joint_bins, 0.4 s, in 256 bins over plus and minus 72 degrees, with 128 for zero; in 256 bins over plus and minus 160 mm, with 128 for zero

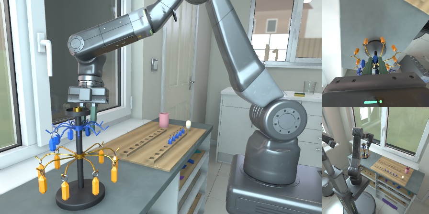R joints -20 41 71 16 69 83, 584 184 182, -9 24 -97, -93 -36 0, 16. Torso joints 489. Base. Camera 153 710 381, 34 -92 -19, -93 -36 3

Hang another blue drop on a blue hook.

127 129 129 128 127 128 75 128 128 128 128
